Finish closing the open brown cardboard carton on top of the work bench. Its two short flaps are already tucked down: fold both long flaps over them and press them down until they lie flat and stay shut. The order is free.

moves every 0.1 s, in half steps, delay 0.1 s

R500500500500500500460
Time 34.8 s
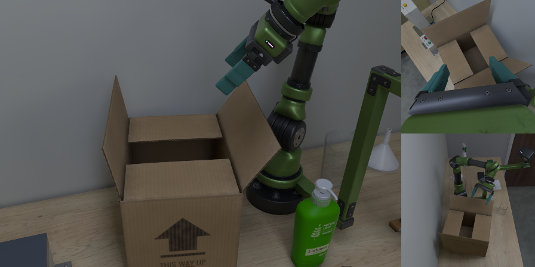C532 R508577418439577520522491597094e566560475

R484502499500498500460
R456504499500498500460
R429506500500496500500
R408506500498494499460
R399510503498492501460
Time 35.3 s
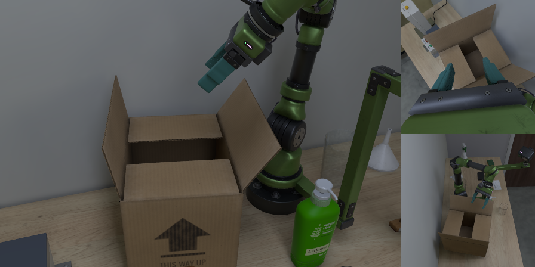C532 R494578417439577518519492598053e562559473

R396512506499492502460
R397516509499492502462
R398518513499492502500
R399522516498492501500
R401528518498492501500
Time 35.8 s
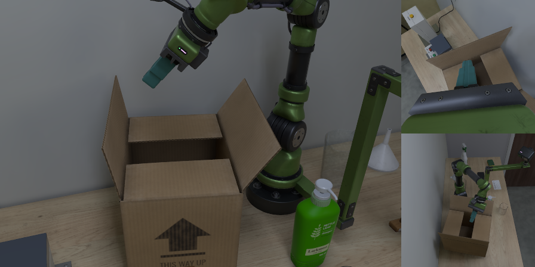C532 R469583420437577514512492599000e556558468

R405536524499490502500
R408542529499490502500
R415550531498492499500
R423558535498492499500
R438556533499492502500
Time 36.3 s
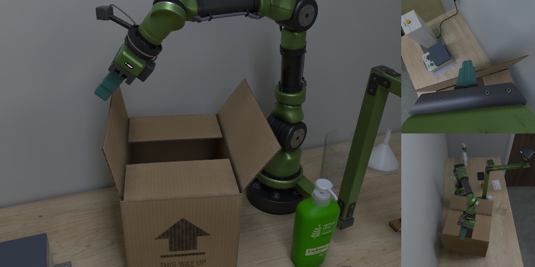C532 R444594428437577508505494600000e548558463

R456548528499492502500
R476534518
R491514508
hold
hold
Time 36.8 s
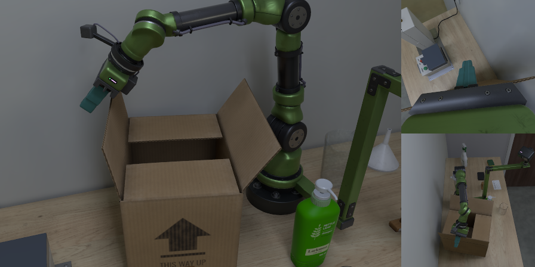C532 R435603433436577505500494600000e544559461

R504498499
R520494502
R541490504498498499500
R562490508498494501500
R577496509494490505500
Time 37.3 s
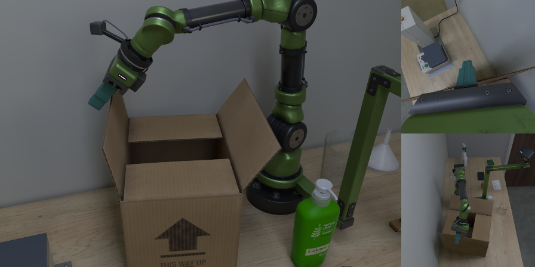C532 R442601434436576503499495600000e548558463

R581508510493488504500
R578522511493488504500
R574534510491486503500
R569544508491486503500
R564550509489486501500
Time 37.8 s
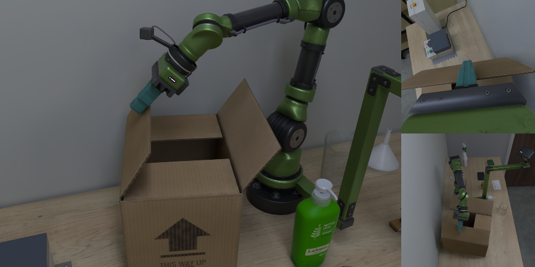C532 R463606436432573490487502599000e568561478

R558554509489484501500
R546554508491486502500e528528559
R532550503493488502500e512522550
R518538501
R510524503498498499500
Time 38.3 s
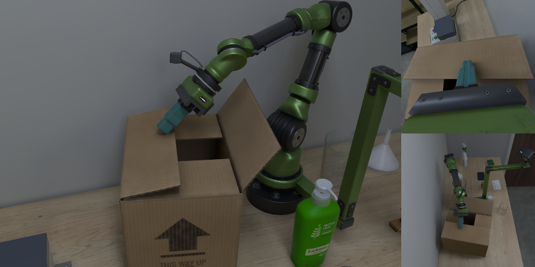C532 R475620438433570475475510596000e579568493

R504514501
R502510501
R500510500
R500508500
R500506500
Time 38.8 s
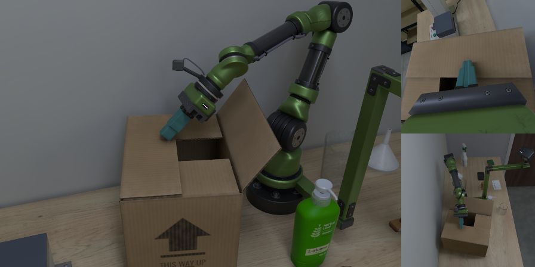C532 R476624438433570475475510596000e579568493

hold
hold
R518486497501502498500
R537464494501504498500
R553442491501506498500
R567432491499508498500
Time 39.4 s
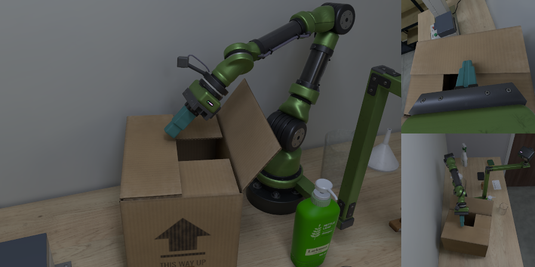C532 R482619437433570476477510597000e585572496

R577432494499508498500
R582436498499508498500
R585444501501508498500
R591450502501510498500
R594458505499510498500
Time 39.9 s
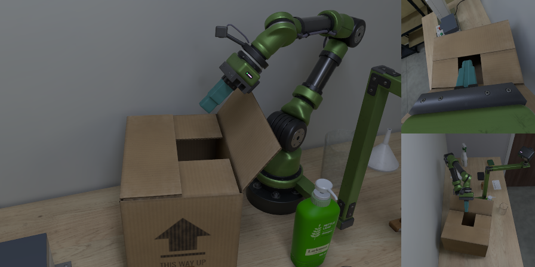C532 R501603436432571480483511598000e594580501

R597468510499510498500e522538525
R600484515499512498500
R597506517499512498500e519542529
R576540519499514498500e511544534
R551570519499514498500
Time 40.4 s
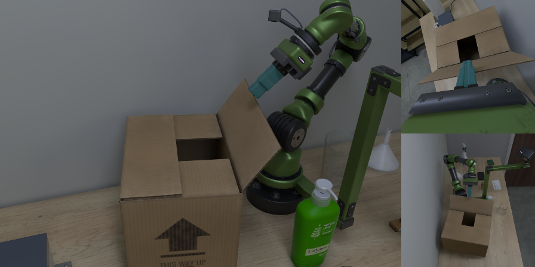C532 R528597439431571487494512599000e602592506

R523574515499512496500
R502560509499508498500
R497532503
R498510499501500498500
hold
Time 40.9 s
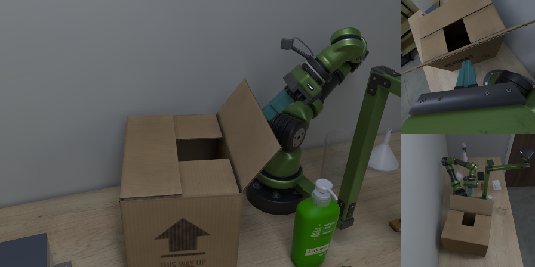C532 R534612442431572492503514599000e604601512

R500500500
R498496499
R484484499
R466470496
R448458493502500501500
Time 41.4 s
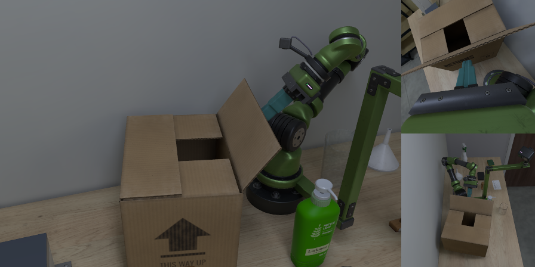C532 R532611442431572492503513599000e603599511

R434454491501498502500e485450468
R423470491501498502500
R415492491503498503500
R416514489
R419530490501498504500
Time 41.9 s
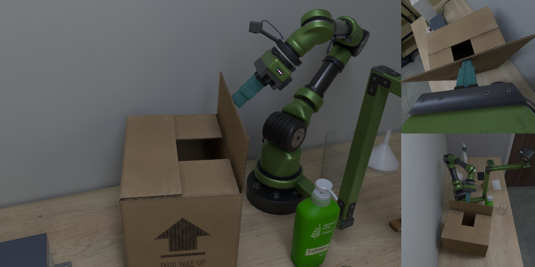C532 R513603440431572493502511599000e598585503

R428546491503498505500
R438558492
R450564493501498502500
R462562495501498504500
R478548497
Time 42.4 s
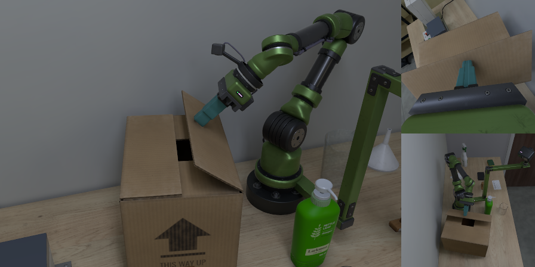C532 R493617437429570493500509600000e589574495

R490530499
R496518499
R498512499
R500508500
R500508500
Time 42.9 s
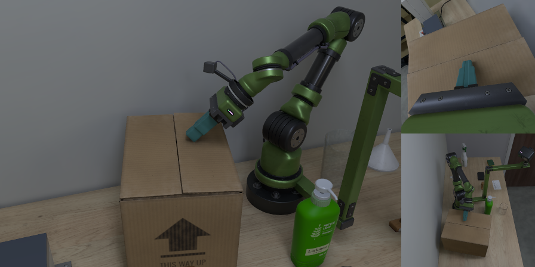C532 R491624437428569493499509600000e589573494

hold
R502506501502500499500
hold
hold
R501486502
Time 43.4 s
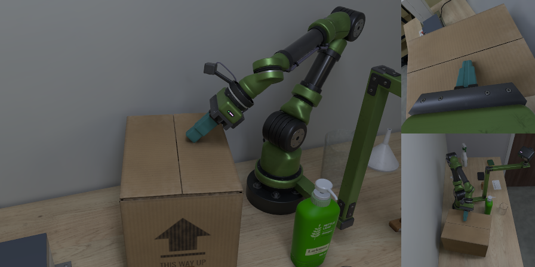C532 R491624437428569493499508600000e589573493

R501464502499500498540
R500440500498500499540
R500428500500500500540
R500422500500500500540
R499424498500500500540
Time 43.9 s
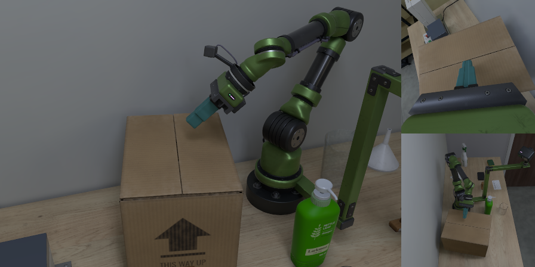C532 R491612437429570493499509600000e588574495

R498436499502500501540
R500452500502500501540e501494490
R500474500500500500540
R500492500500500500539
hold
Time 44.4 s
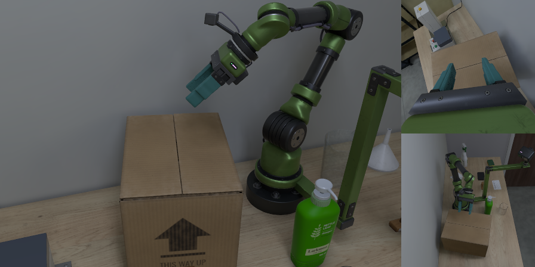C532 R491597437429570493499508600069e587572494

R500500500
hold
hold
hold
hold
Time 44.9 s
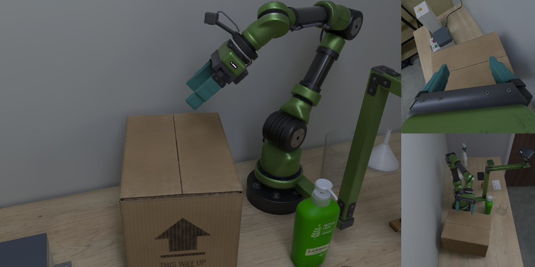C532 R491597437429570494499508600094e587572494

hold
hold
hold
hold
hold
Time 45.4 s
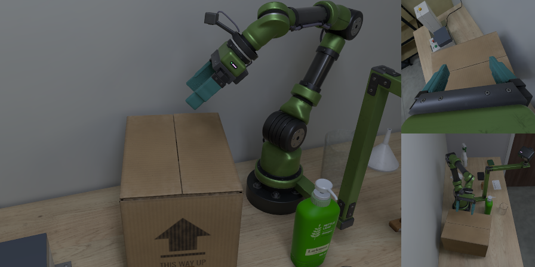C532 R491597437429570494499508600094e587572494

done
